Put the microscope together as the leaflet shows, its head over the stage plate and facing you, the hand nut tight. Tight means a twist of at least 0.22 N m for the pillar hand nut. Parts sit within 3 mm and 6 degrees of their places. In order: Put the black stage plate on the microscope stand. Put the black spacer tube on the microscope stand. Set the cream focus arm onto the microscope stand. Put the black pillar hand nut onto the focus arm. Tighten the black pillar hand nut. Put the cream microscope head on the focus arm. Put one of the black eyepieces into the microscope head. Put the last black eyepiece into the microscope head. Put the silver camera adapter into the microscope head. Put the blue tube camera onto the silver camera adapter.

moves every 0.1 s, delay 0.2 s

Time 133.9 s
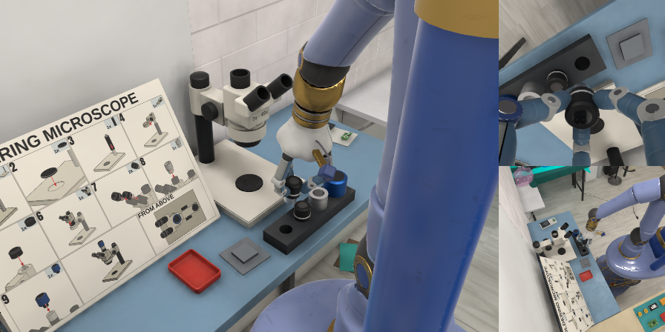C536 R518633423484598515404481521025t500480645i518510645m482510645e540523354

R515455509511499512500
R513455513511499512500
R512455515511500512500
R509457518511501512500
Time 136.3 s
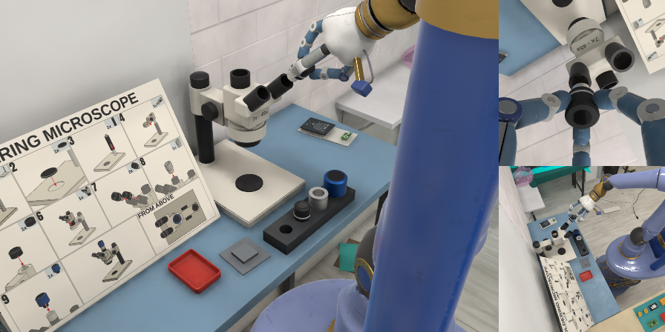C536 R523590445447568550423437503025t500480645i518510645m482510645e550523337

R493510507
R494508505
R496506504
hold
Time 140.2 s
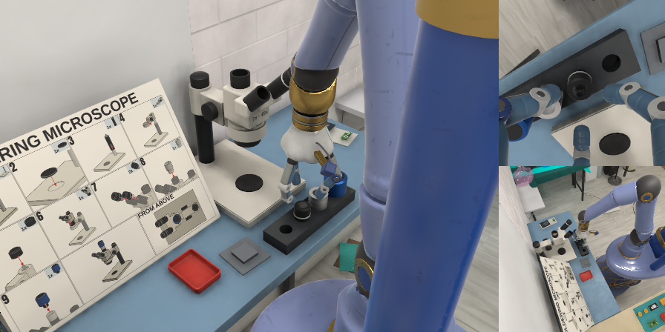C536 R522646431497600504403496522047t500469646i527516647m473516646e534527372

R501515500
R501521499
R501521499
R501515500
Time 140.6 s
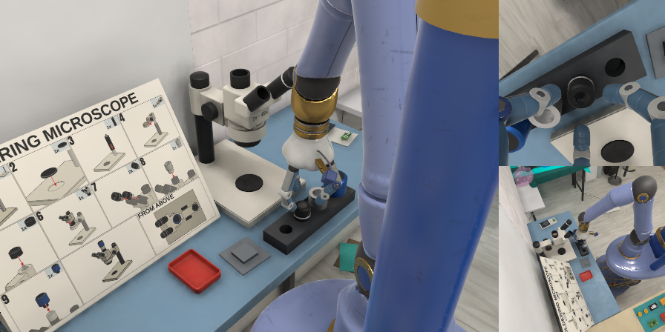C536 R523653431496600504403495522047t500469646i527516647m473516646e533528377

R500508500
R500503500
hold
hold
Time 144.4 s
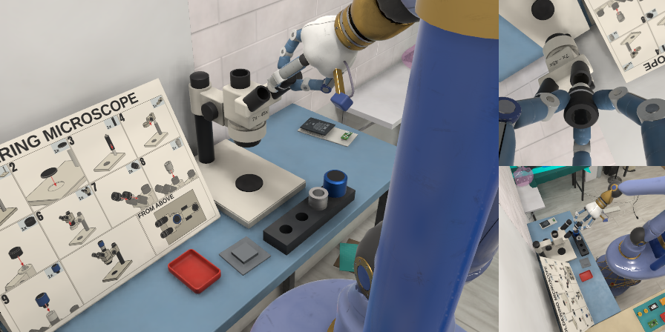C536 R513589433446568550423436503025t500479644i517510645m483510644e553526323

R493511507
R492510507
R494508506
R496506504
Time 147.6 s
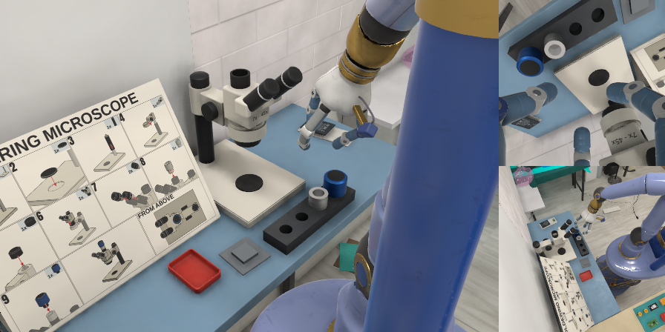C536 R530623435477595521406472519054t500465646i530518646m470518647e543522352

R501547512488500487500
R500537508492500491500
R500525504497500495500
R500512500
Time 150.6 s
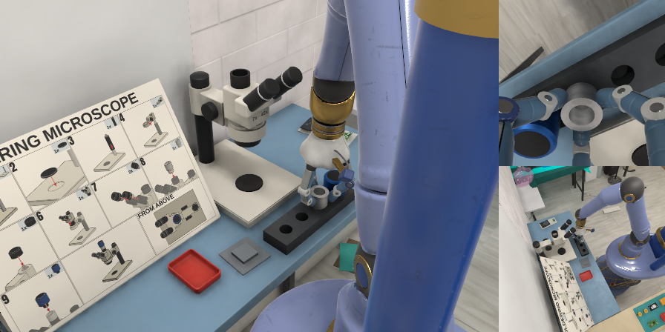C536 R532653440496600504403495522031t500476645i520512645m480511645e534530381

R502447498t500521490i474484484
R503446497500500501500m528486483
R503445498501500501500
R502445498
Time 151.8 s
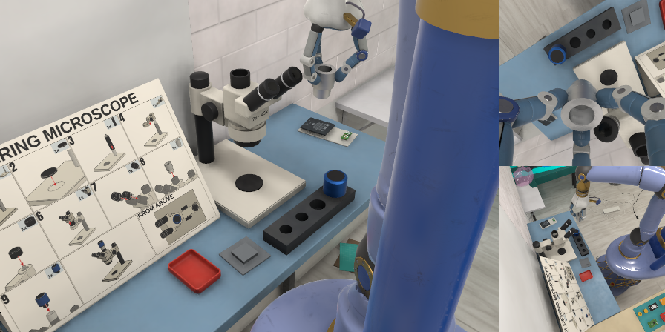C536 R529588440494600507403493522031t500476645i520512645m480511645e541523356

R456484528498500500500
R454494530499499499500
R455505530
R458514527500500500500
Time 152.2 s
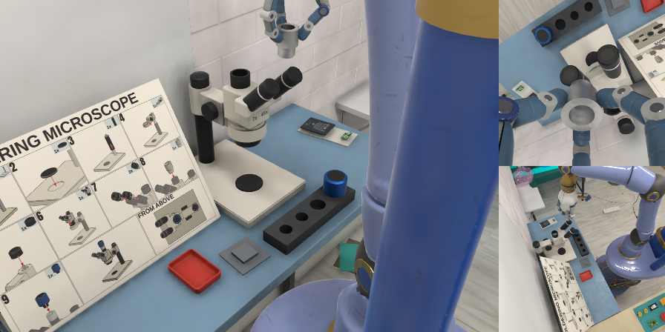C536 R510574452496600504403495523031t500476645i520512645m480511645e532528374

R471518519
R484519510500500501500
R494512503
hold
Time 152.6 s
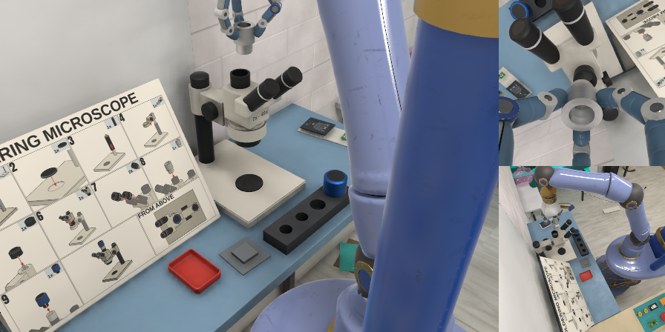C536 R495580461497600503403497522031t500476645i520512645m480511645e525533384

R499500500
hold
R500501501
R500507502499500499500
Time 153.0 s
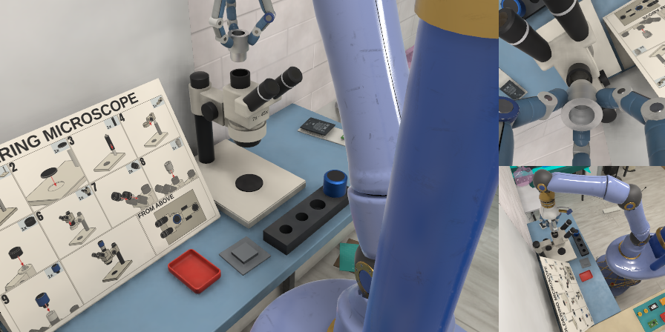C536 R494582461496600503403496522031t500476645i520512645m480511645e525533384

R500513502499500497500
R500516502499500497500
R500515501
R500515500
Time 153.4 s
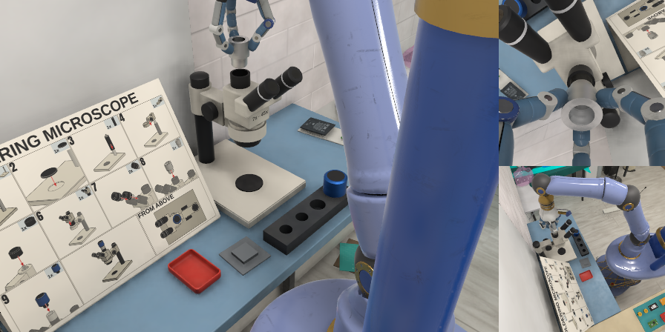C536 R494586462499600502402499522031t500476645i520512645m480511645e524534385

R500514500
R500512500
R500508500
R500504500
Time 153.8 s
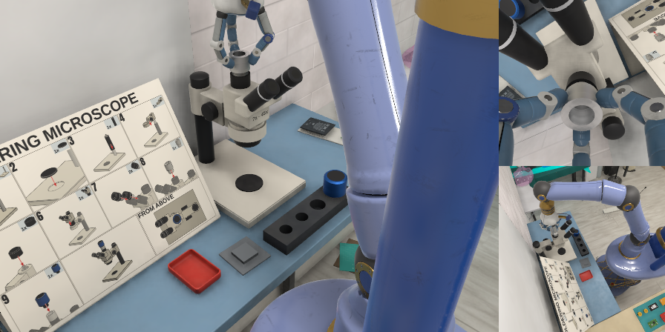C536 R494593462500600502402499522031t500476645i520512645m480511645e523534386

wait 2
Rt500511496i486492494m515493493
Rt500501500i499500500m501500500
Rt500499500i501500500m499500500
Rt500499500i501500500m499501500
Rt500498500i501500500m499501500
Rt500498500i501501500m498501500
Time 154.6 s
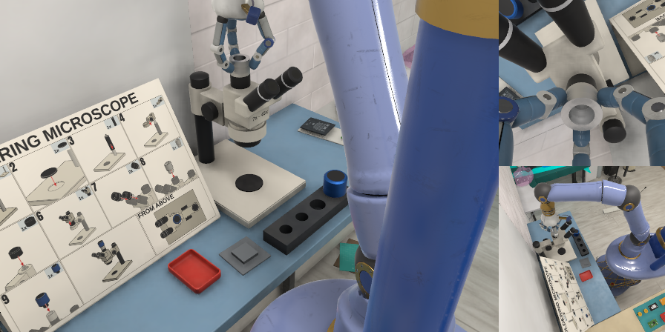C536 R494594462500600502402499522035t500474646i522513646m478512646e524534385

Rt500490500i508505500m491505500
R500500500t500487501i512507501m488507501
Ri510506501
hold
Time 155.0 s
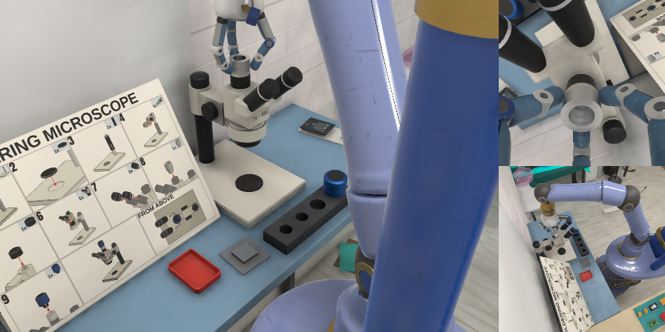C536 R494595462500600502402499522047t500467646i527515646m473515646e524534385

hold
Rm499501500
R500494500m499501500
R500484500
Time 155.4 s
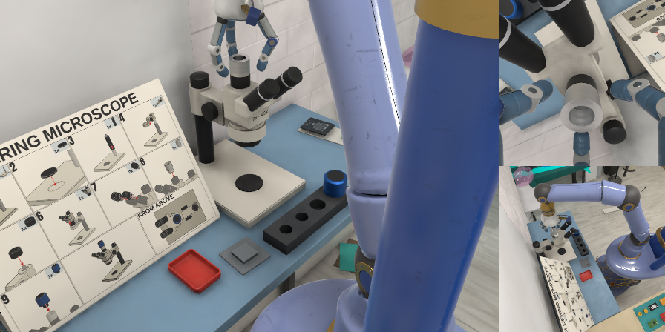C536 R494595462500600502402499522064t500460647i535520647m466519647e524534385

R504478498
R511477494
R523481488
R536488481499500500500
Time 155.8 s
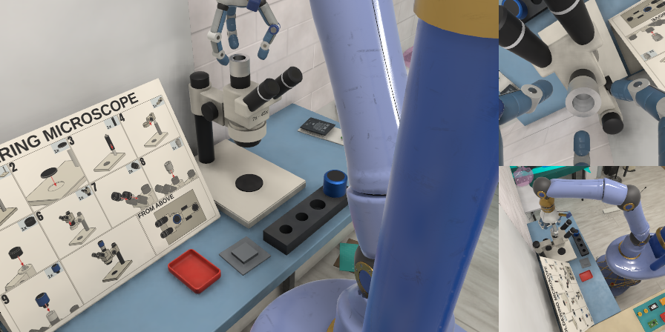C536 R496586461500600502403499522064t500460647i535520647m465520647e525533384

R546497478498500500500
R548506479498500501500
R547515481
R545524484498500500500
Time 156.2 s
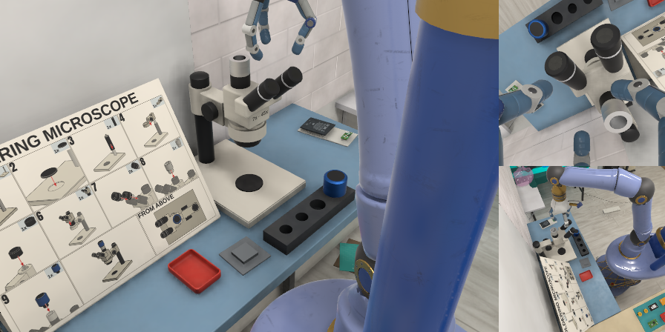C536 R515585453498600501403498522064t500460647i535520647m465520647e534527373

R540532489
R534539495
R527545498501500500500
R521549501
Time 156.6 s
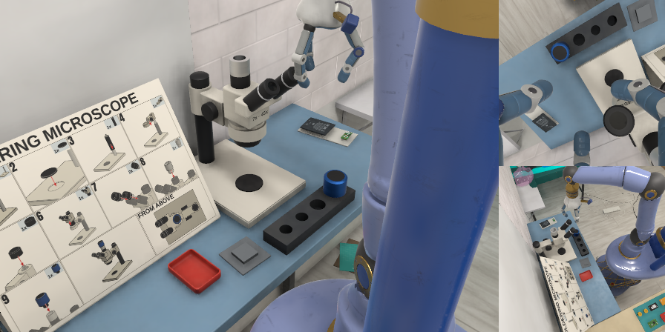C536 R531596448498600499402498522064t500460647i535520647m465520647e538525368

R515551503502500500500
R510552504503501500500
R506552504503501501500
R504553504
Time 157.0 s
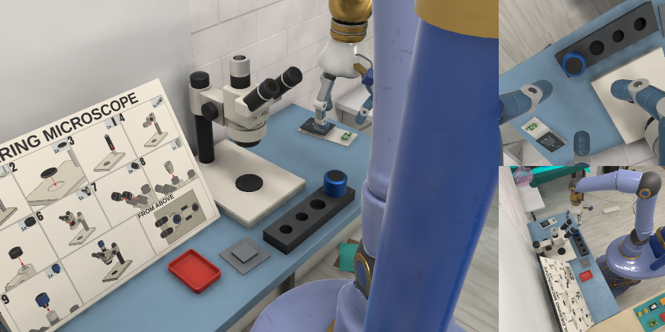C536 R540619449497600501402497522064t500460647i535520647m465520647e539526372

R502546503502500500500
R500534502
R499520500
R499508500
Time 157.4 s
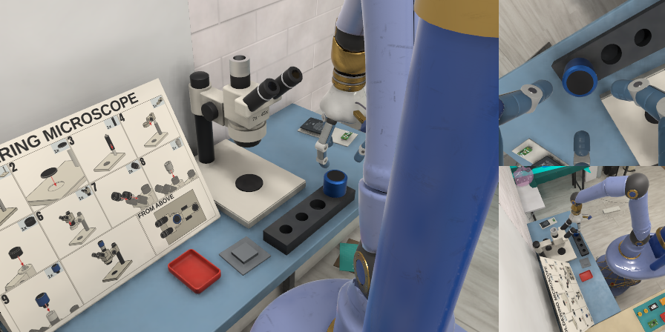C536 R541640450496600503403496522064t500460647i535520647m465520647e538530382

R500501500
hold
hold
hold
R500506499
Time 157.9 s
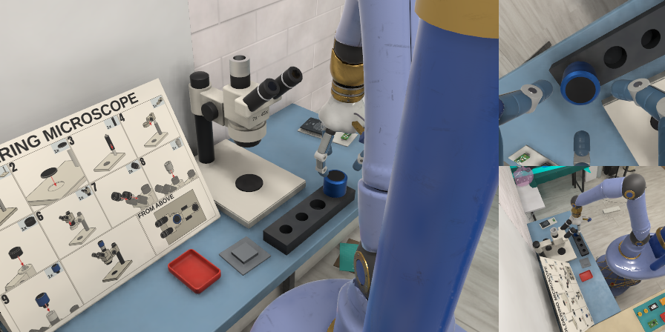C536 R541644451496600503403496522064t500460647i535520647m465520647e538531384

R501513499
R501518499
R501521499
R501519499
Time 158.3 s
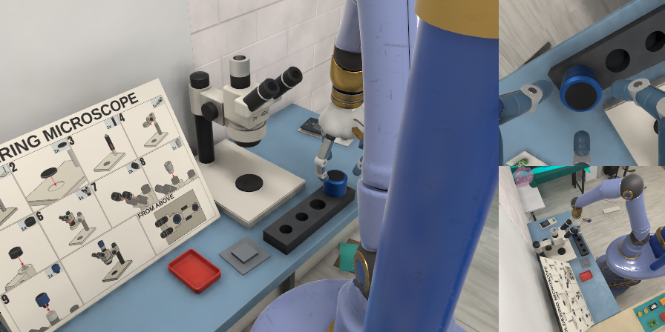C536 R541647450496600503403496522064t500460647i535520647m465520647e538532386

R500513500
R500506500
hold
hold
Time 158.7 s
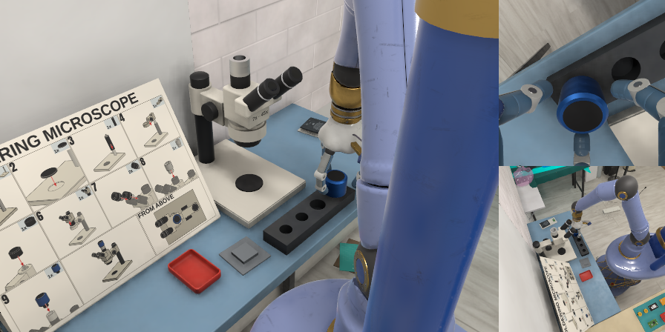C536 R541655450496600503403496522064t500460647i535520647m465520647e538535391

hold
Rt500506500i495497500m505497500
Rt500512500i490494500m510494500
Rt500505499i494497499m506497499
Rt500516494i480488492m520488492
Rt500503500i497498500m503499500
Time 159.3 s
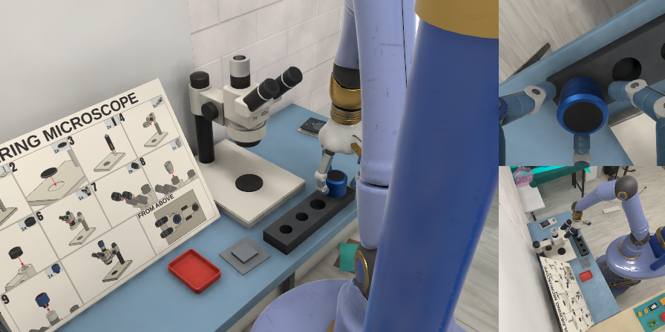C536 R542655450496600503403496522050t500468647i529516647m471517647e538535391

Rt500506499i491495498m508496498
Rt500517494i478488490m522488490
Rt500526488i467482480m532481481
R500494500t500522490i472484484m528484484
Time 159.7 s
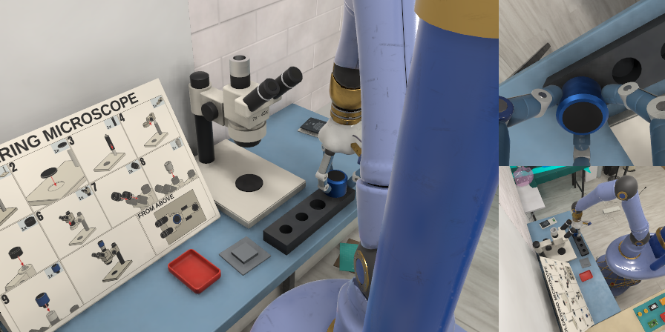C536 R542655450496600503403496522044t500471646i526515646m474515646e538535391

R499483500t500519492i475486487m525487487
R500470501t500517493i478488489m523488489
R501458502t500515494i479488490m521489490
R501450503500500501500i480489491m520490491
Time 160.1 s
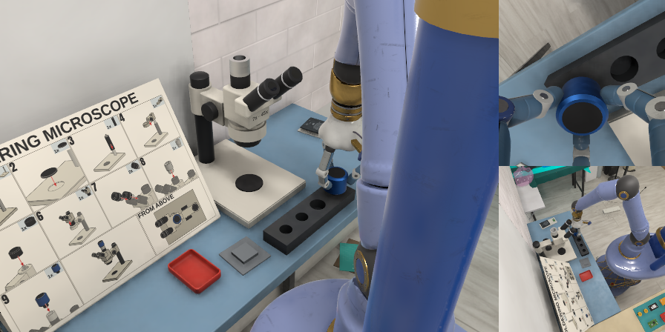C536 R541651450496600504403496522041t500472646i525514646m475514646e538534388

R500447505t500514494i481490491
R499446507t500514495m519490492
R498447508500499500500t500513495
R495447509
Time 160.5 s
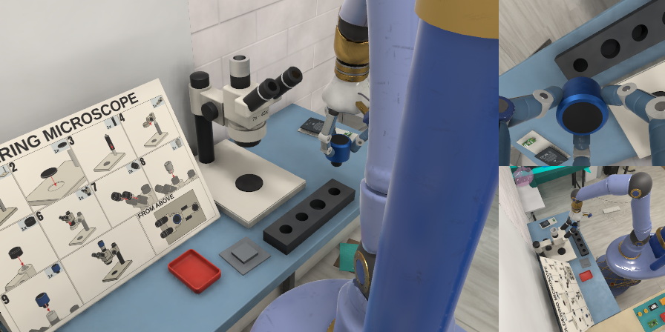C536 R542631451496600504403495522042t500472646i525514646m475514646e539529378

R492448510500500501500
R488449511
R484450511
R479452511
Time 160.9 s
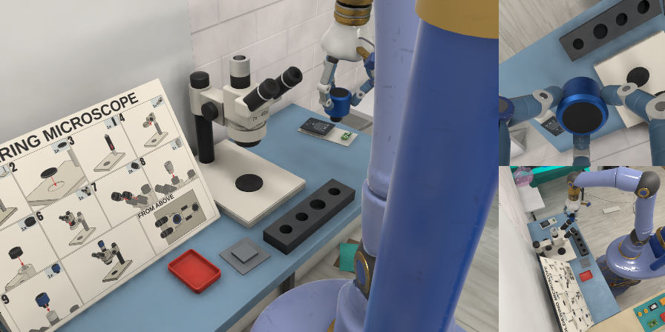C536 R539604456495600505403494522042t500472646i525514646m475514646e539527373

R473454510
R467459509
R462463509
R457468508499500499500
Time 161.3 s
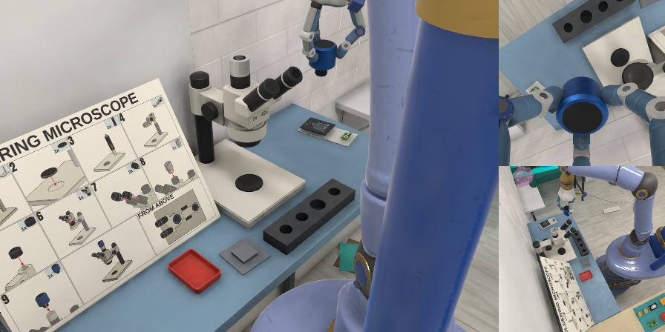C536 R529583460495600505403494522042t500472646i525514646m475514646e536528377

R452475506
R450485504
R451494502
R460504500
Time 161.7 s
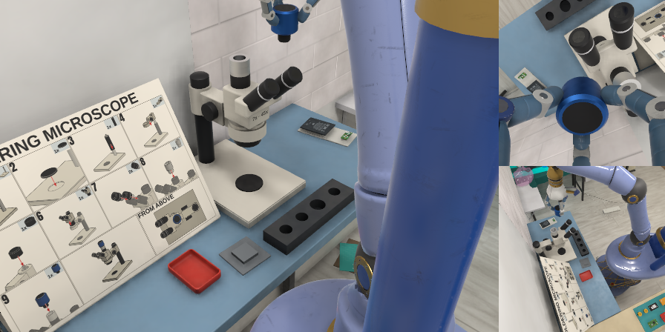C536 R509570462496600504403496523042t500472646i525514646m475514646e529533385

R476511500
R489511499
Rm519491491
hold
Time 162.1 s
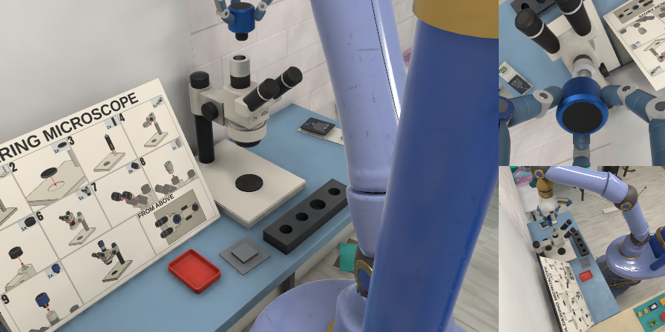C536 R495572462496600504403496523042t500472646i525514646m475514646e524535387

hold
R500500500
R500505501
R500513501499500498500e495501499
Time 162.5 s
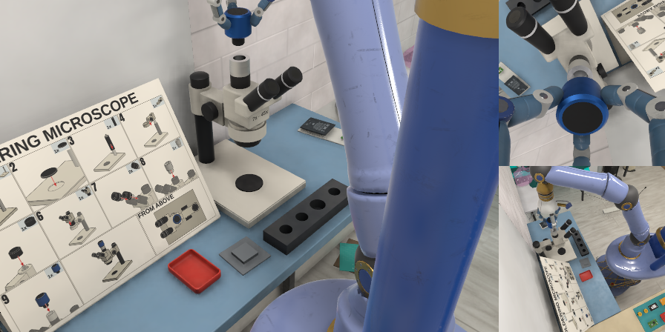C536 R494574462496600504403495523042t500472646i525514646m475514646e524535387

R501518500t500514495i480490491m520491491
R500519500
R501517499
R500514499
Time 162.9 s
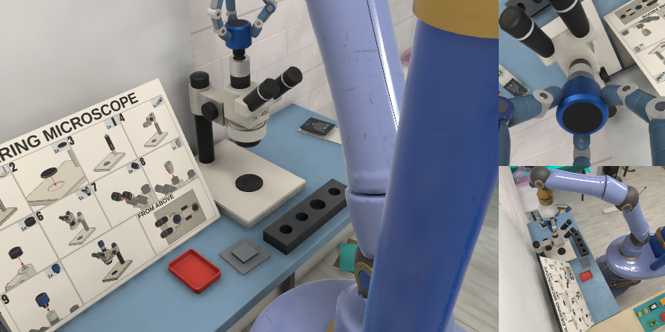C536 R494581462498600503403497523042t500472646i525514646m475515646e523535386

R500509500
hold
hold
R500502500t500510496i485493494m515493494
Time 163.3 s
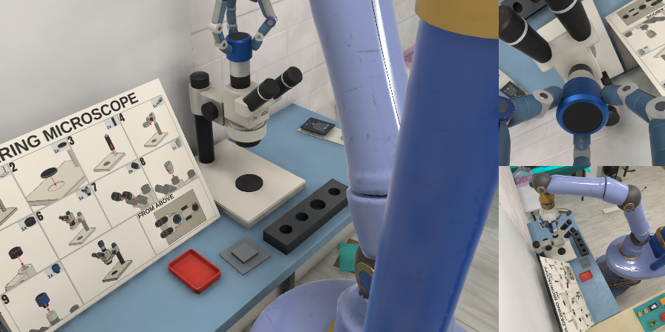C536 R494585462497600503403497522042t500472646i525514646m475515645e524534385

Rt500503499i495497499m505498499
Rt500499500i501500500m499500500
Rt500499500i501500500m499500500
Rt500498500i501501500m499501500
Rt500498500i501501500m499501500
Rt500494500i505503500m495503500
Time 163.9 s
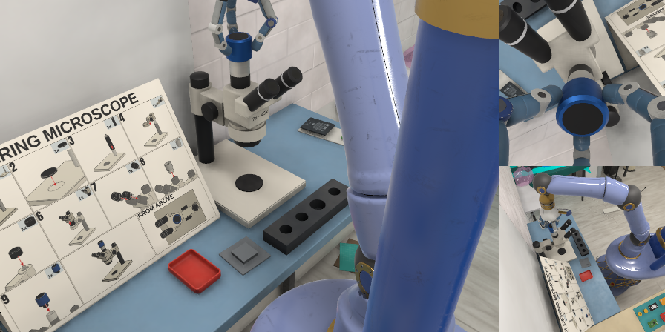C536 R494585462497600503403497522046t500469646i527515646m473515646e524534385

Rt500492500i507504500m493504500
hold
Rt500496501m497502501
R500498500
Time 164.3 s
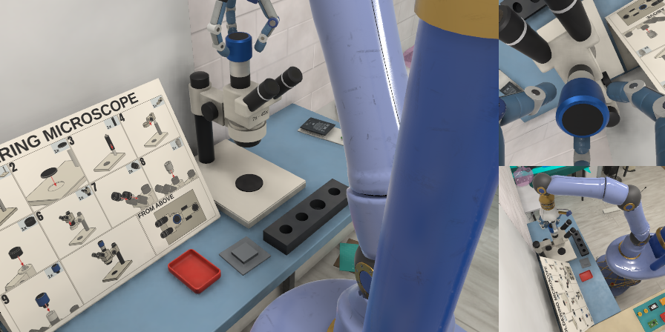C536 R494585462498600503403497523059t500463646i532518646m468519646e524534385

R500491500
R501482500
R505474496502500502500
R512472489504500505500
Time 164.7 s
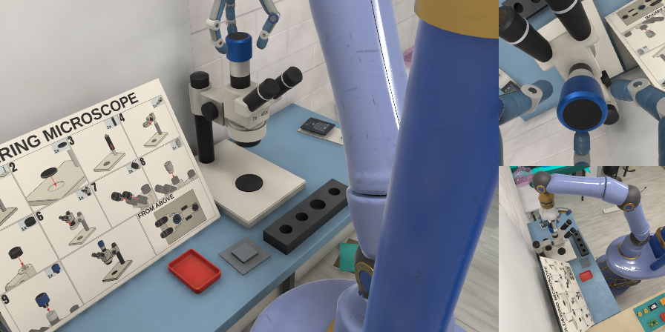C536 R494581462498600503403497523064t500460647i535519646m466520647e524534385

R523479478507500509500
R531490470510500511500
R535497466512500512500
R532502468511500511500
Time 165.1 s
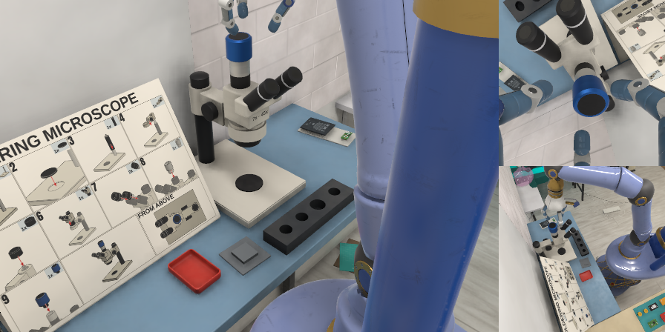C536 R503573454485598514404483521064t500460647i535519646m466520647e534526368

R525502475507500508500
R517499484503500504500
R508499493501500501500
hold
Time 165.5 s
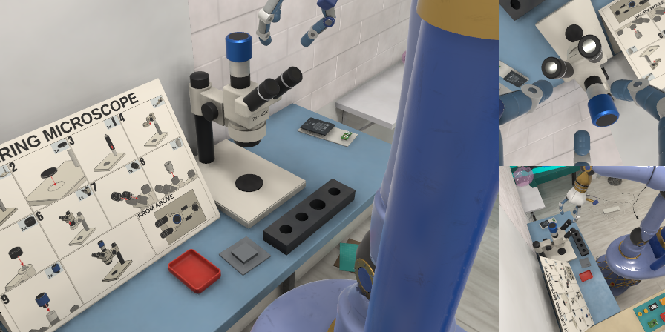C536 R514573444473593525407468518064t500460647i535519646m466520647e543522350

hold
hold
hold
hold
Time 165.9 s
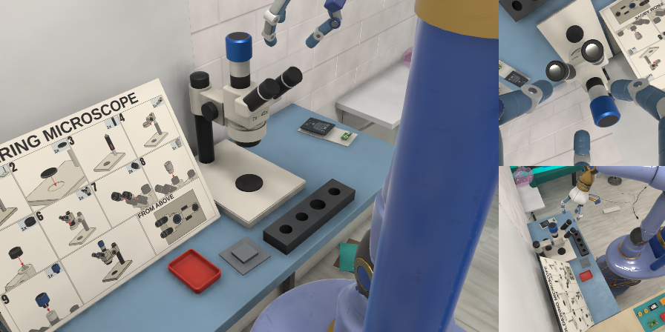C536 R515573443473593526407468518064t500460647i535519646m466520647e544522347

hold
hold
hold
hold
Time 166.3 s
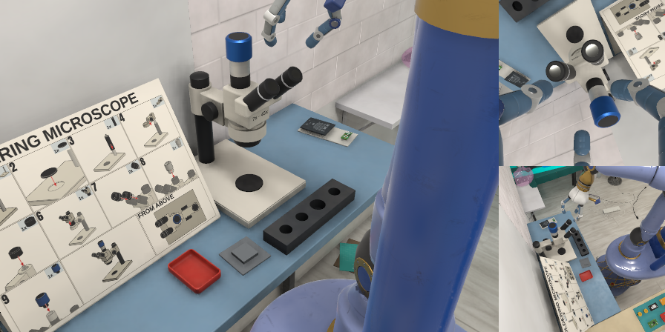C536 R515573443473593525407468518064t500460647i535519646m466520647e544522347

hold
hold
hold
hold
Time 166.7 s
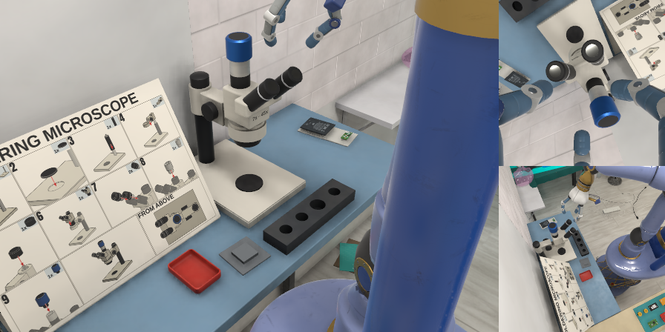C536 R515573443473593525407468518064t500460647i535519646m466520647e544522347

done
